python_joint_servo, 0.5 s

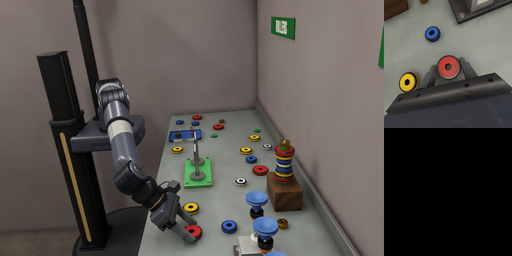R joints 71 89 17 42 63 96, 422 -652 18, 65 -4 -76, -6 -100 0, 57. Torso joints 520. Base. Camera 487 -1329 580, -5 93 -36, 100 2 -9
arm.servo_j([1.244, 1.554, 0.298, 0.734, 1.107, 1.675])
arm.gripper.move(0.057)
torso.move(0.520)
base.move(0.000, 0.000, 0.000)

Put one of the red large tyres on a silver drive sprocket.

arm.servo_j([1.234, 1.378, 0.536, 0.758, 1.075, 1.610])
arm.gripper.move(0.052)
